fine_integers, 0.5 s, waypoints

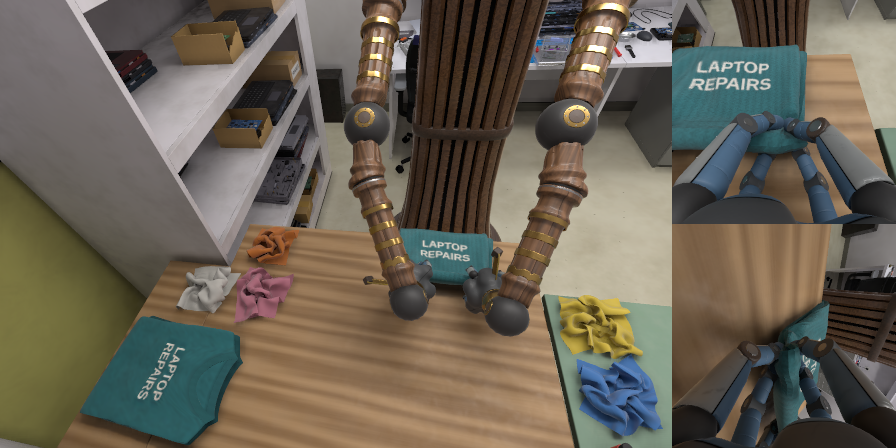R 579 -141 825, -72 0 -70, -49 71 51, 9, tips 0 -10 179, 17 4 179, 2 18 179, -14 2 180. L 581 55 825, -72 0 -70, -49 71 51, 6, tips 0 11 180, 15 1 178, -2 -15 179, -17 -3 180. Base. Camera 1154 -146 1699, -63 -22 -74, -21 97 -11
57930,-14077,82521,9045,-21993,-3860,890,0,-1013,17882,1731,436,17935,226,1837,17884,-1415,183,17989,58082,5547,82455,8994,-21989,-3849,642,0,1073,17976,1484,149,17825,-226,-1529,17890,-1711,-259,17950,0,0,0

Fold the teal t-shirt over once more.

57752,-14158,82644,9046,-21987,-3858,33,0,1103,16506,-1356,35,15858,-21,-1117,15928,1778,10,15776,57933,5734,82465,8984,-21972,-3863,31,0,-1176,16436,-1326,-28,15885,37,1482,15820,1437,34,15789,-18,-1,0
